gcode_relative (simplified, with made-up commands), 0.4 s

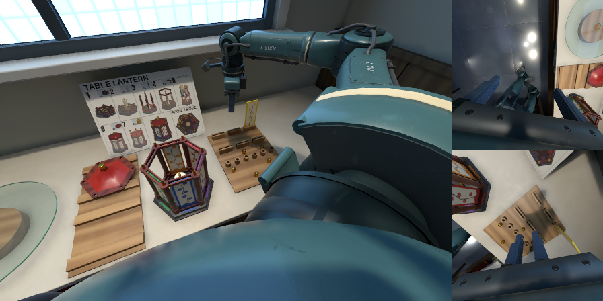R 429 -491 1000, 0 0 -100, 62 -78 0, 20. L 299 332 1200, -1 0 -100, 70 -71 0, 110. Base. Head -49 48. Camera 81 -60 1373, 44 -51 -74, -76 -66 0

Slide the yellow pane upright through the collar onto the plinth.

T1 G91 G1 X4.1 Y-87.8 Z-10.3 A0.2 B0.3 C15.2 S19.8
